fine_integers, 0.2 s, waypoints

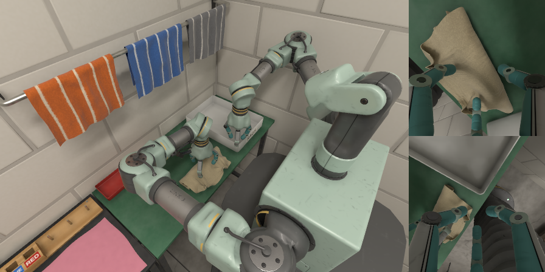R 357 -214 944, 0 0 -100, -100 0 0, 39, tips 0 -28 146, 23 14 147, -24 14 146. L 427 -62 859, 0 0 -100, 100 0 0, 83, tips 0 50 147, 43 -25 147, -43 -25 147. Base. Camera 49 362 1625, 45 -53 -72, -78 -62 -3
35726,-21352,94412,22199,-22201,-17,3905,0,-2800,14646,2347,1353,14662,-2375,1381,14636,42671,-6174,85913,22204,22200,46,8344,0,4978,14665,4293,-2498,14666,-4287,-2515,14676,0,0,0

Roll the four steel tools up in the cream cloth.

35733,-21366,94409,22202,-22203,-18,3959,0,-2827,14635,2383,1361,14673,-2409,1394,14647,42739,-6131,85182,22197,22197,49,8406,0,5006,14667,4321,-2527,14668,-4315,-2544,14678,1,-1,2
